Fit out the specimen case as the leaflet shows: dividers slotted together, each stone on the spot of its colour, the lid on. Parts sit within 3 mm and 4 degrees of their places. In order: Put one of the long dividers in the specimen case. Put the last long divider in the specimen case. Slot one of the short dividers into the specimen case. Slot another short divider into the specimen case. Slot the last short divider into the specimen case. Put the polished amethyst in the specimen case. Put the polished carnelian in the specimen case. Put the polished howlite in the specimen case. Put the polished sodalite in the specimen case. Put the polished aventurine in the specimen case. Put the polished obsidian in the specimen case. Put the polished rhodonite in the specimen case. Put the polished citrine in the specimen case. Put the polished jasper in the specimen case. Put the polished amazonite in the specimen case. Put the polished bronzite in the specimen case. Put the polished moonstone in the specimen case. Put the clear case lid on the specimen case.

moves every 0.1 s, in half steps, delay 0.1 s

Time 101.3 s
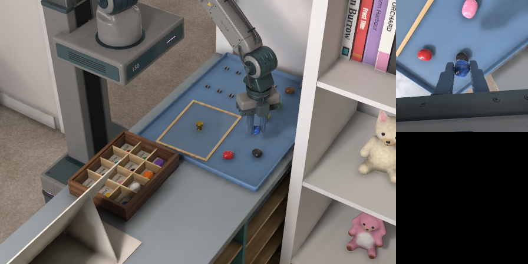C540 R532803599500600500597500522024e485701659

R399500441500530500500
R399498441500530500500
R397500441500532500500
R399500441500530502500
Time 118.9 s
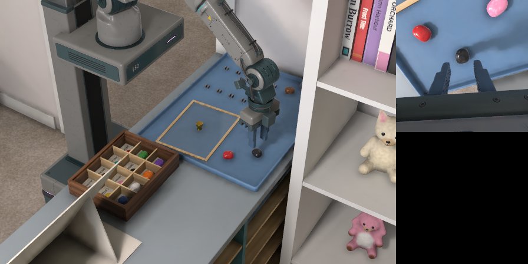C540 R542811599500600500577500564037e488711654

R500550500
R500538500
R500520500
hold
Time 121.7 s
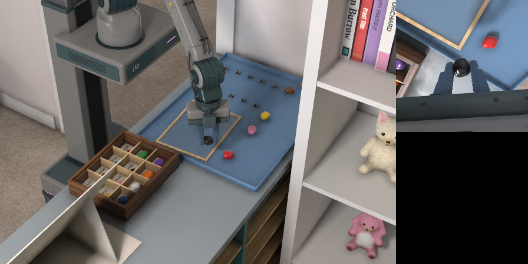C540 R499803591500600500600500500026e469693656

R398500480500540500500
R398500480500542500500
R398500480500542500500
R400502480500540500500
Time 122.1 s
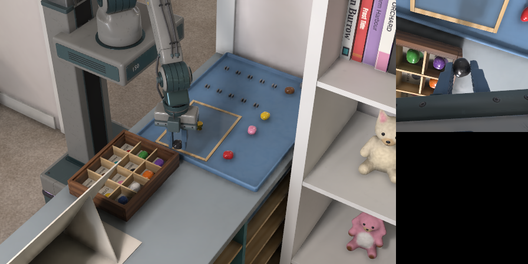C540 R481803587500600500597500474026e461691655

R400504480500538500500
R404508483500534502500
R411512484502526502500
R433516488500516500500
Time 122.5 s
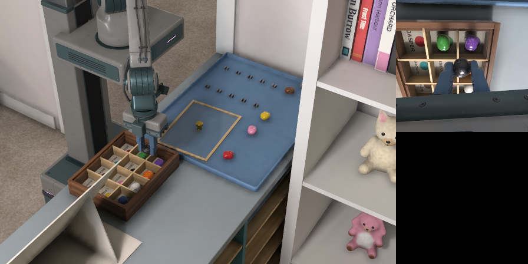C540 R461804583500600500587500451026e455692652

R459516491500506500500
R482510497
hold
hold
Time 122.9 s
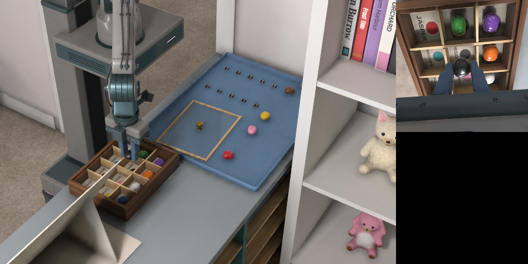C540 R453806582500600500585501447026e452693650

hold
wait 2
R502510500
R502520500
R500534500
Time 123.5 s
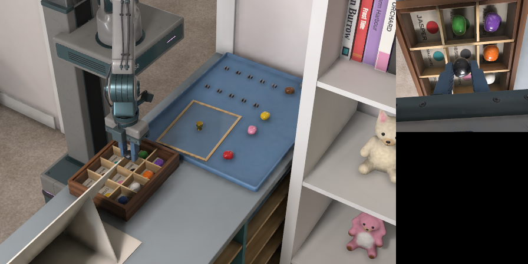C540 R453808582500600500585501447026e453694649

R500538500
R500540500
R500536500
R500528500
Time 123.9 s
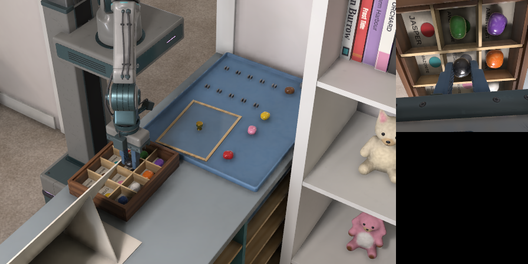C540 R453815582500600501585501447026e453698646

R500518500
R500508500
R500502500
hold
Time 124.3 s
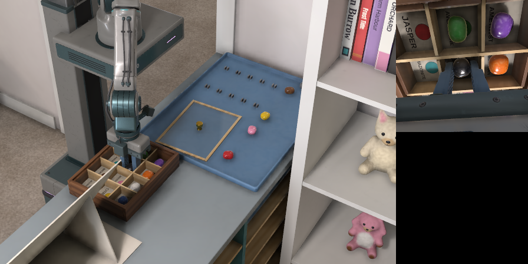C540 R453818582500600500585500447026e453699645

hold
R500502500500500500510
R500502500500500500504
hold
hold
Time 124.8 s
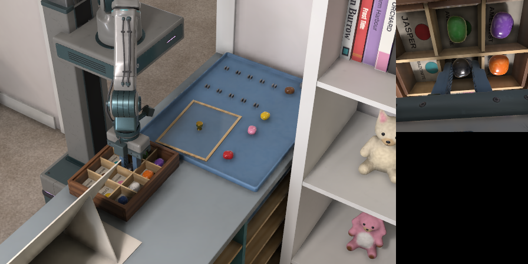C540 R453819582500600500585500447030e453699645

hold
hold
hold
R500486500
R500472500
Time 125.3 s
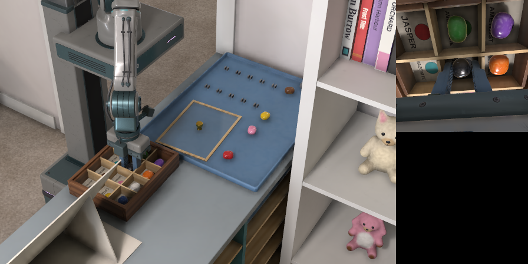C540 R453819582500600500585501447030e453699645

R500450500
R505440505500500500505
R535438519500498500500
R567450534500496500500
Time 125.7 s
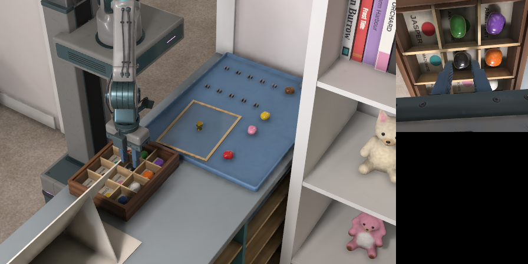C540 R455807583500600500585500447035e454693651

R595466546500492500500e531468540
R605482551500488500500e536476537
R609492552500486500500
R610498554502486500500
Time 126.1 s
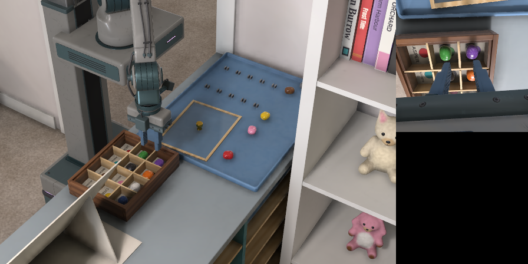C540 R473802592500600500588500453035e462687659

R610498554500486500500
R608498554500486498500
R608500554500486498500
R608500554500486500500
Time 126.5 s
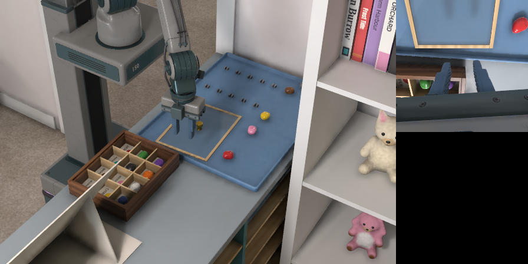C540 R495802603500600500592500462035e471686665

R610500554500488500500
R610500554500488500500
R608504554500486500500
R607506552500486500500
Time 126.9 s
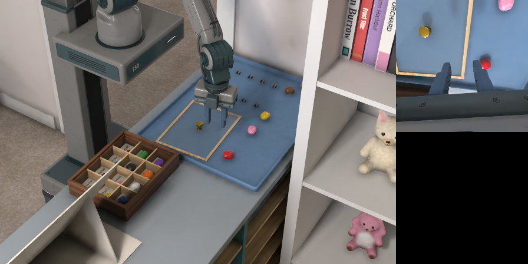C540 R517802614500600500595500470035e481688671

R601512551500488498500
R588518544500492498500
R562520529
R534520516
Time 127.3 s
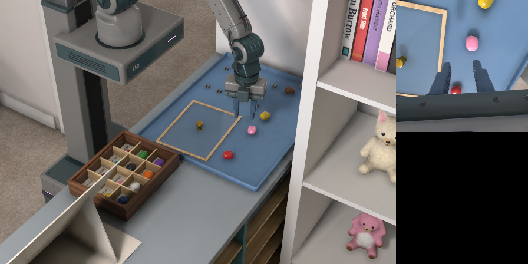C540 R537805623500600500597500477035e490693674

R513512506
R504506503
hold
hold
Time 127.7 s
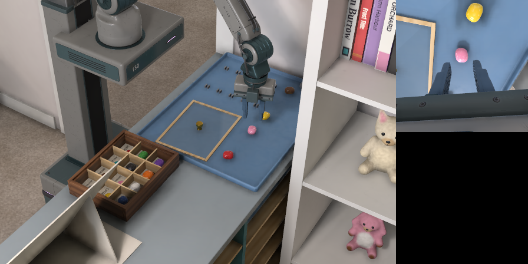C540 R540807625500600500597500477035e491694674

R498516498500492500500
R498534498500486500500
R498552498500484500500
R500558500500488500500
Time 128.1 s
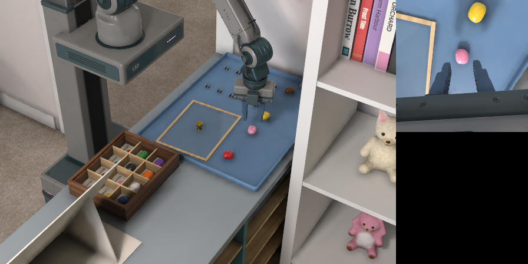C540 R539812624500600500599500483035e493697671

R500550502500492500500
R500534500
R500516500
R500506500
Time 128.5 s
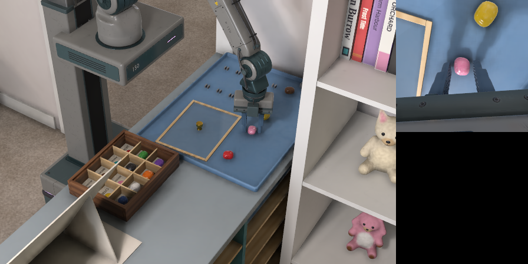C540 R539821624500600500599500488035e495701669

hold
R500500500500500500486
hold
hold
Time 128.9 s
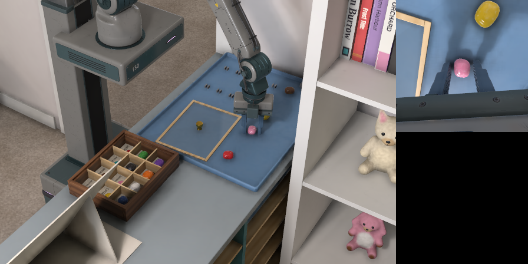C540 R539821624500600500599500488024e495701669

hold
hold
R500500500500500500496
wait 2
R500494500500500500507
R498488500
R498478500
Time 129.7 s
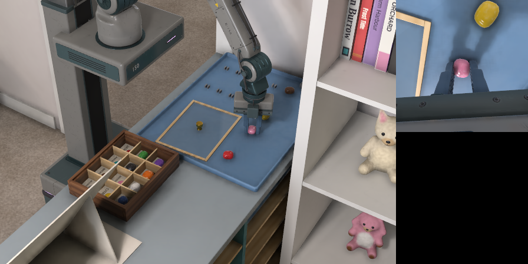C540 R539820624500600500599500488024e495700669

R496468497
R484446489500502500500
R463430479500504500500
R435434464500508500500
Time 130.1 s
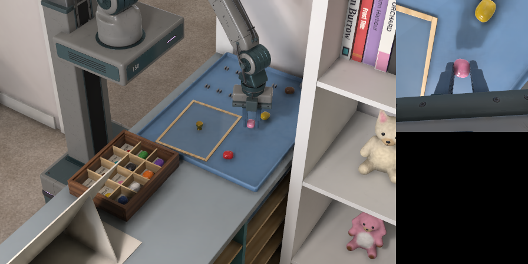C540 R536810622500600500599500487024e490694671

R417452453502512500500
R406472445502514500500
R405484442500516500500
R402492444500514502500
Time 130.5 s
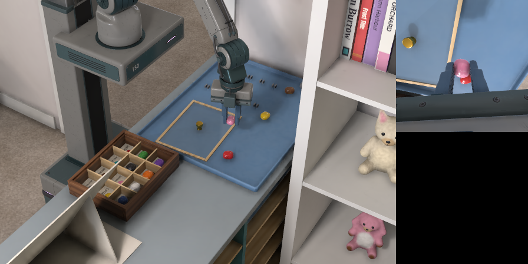C540 R516803610501600500597499476024e480689668

R400496444500514502500e452494471
R400500444500514502500
R400500444500514500500
R402500444500514500500
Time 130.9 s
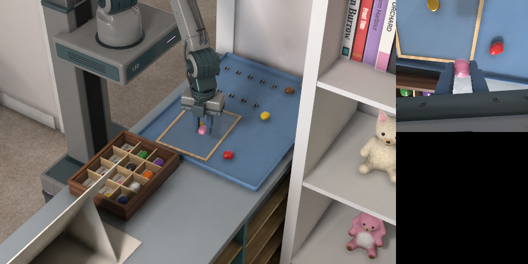C540 R496803599500600500594500467024e471688662

R403500442500514500500
R401500442500514500500
R400500444500516500500
R400500444500516500500
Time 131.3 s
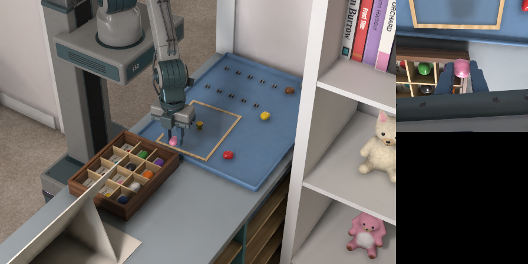C540 R475803587500600500590500457024e462690656

R402500444500514500500
R402504444500514502500
R402506444498514502500
R412510450500510500500
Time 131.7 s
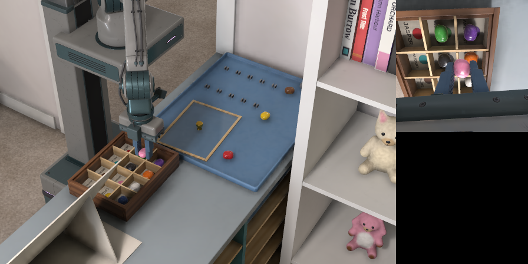C540 R456803576500600500586500448024e454694649

R423512456500506500500
R446514470
R469514482
R489510492
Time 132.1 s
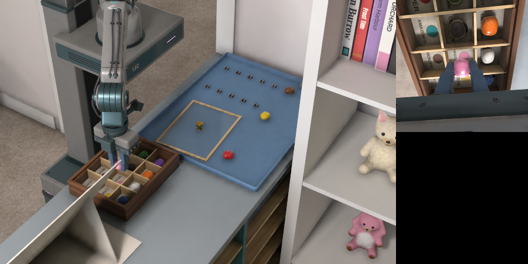C540 R446806570500600501585501447024e448699644

R496504497
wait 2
R500500500
R500502500
R500510500
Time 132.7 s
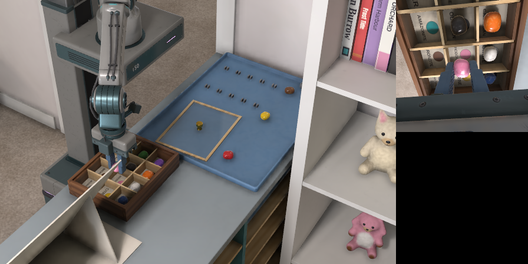C540 R446807570500600500585501447024e448700643

R500520500
R500532500
R500538500
R500540502
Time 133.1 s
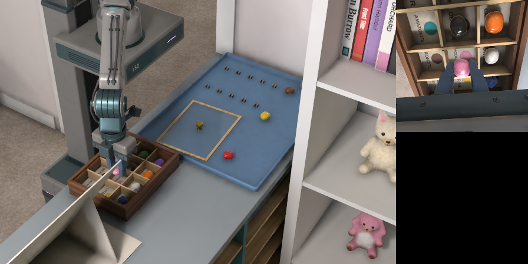C540 R446812570500600501585501447024e448703641

R502536502
R502526500
R500518500
R500510500
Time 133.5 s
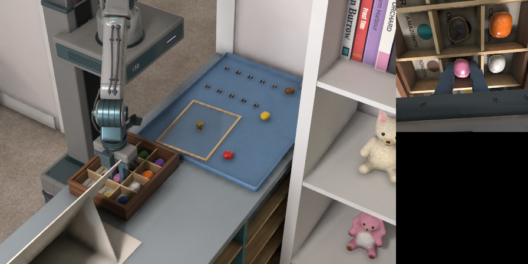C540 R446818570500600500585501447024e449706639

hold
hold
R500502500500500500510
R500502500500500500504
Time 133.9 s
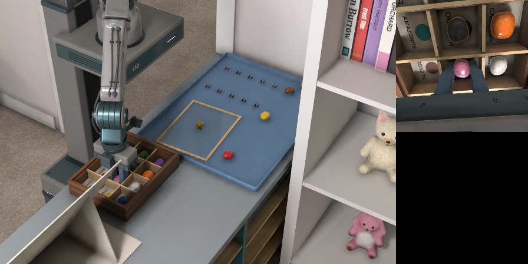C540 R446819570500600500585501447027e449706639

hold
R500500500
hold
hold
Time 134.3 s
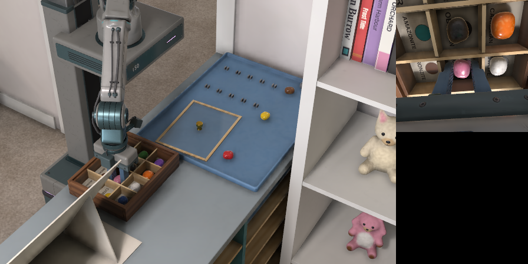C540 R446819570500600500585501447028e449706639

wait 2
R500488500
R500472500
R500450500
R505438505500500500506
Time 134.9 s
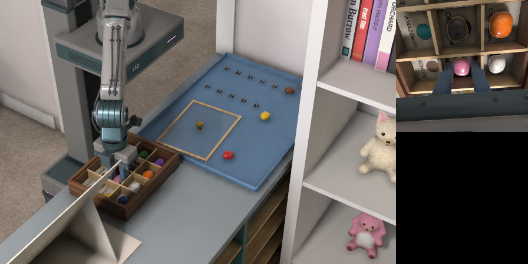C540 R446815570500600500585501447028e449703641

R529438519500502500500
R558450541
R582468555500504500500
R591482561500506500500
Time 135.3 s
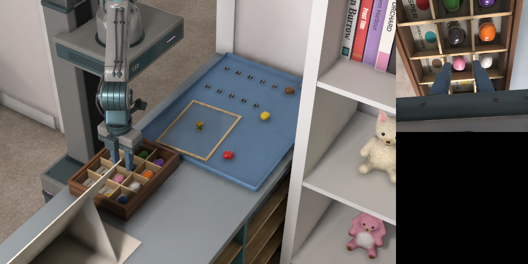C540 R454804575500600500584500446034e454694649

R596492564502506500500
R598496564502506498500
R598498564500508498500
R594498564500508500500e538480539
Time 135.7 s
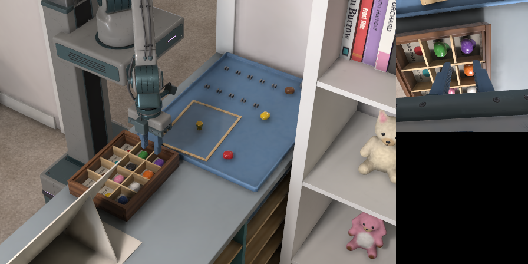C540 R475802590500600500581500442034e463689658

R596498564500506500500
R596500566500506500500
R596500566500506500500
R596500564500508500500
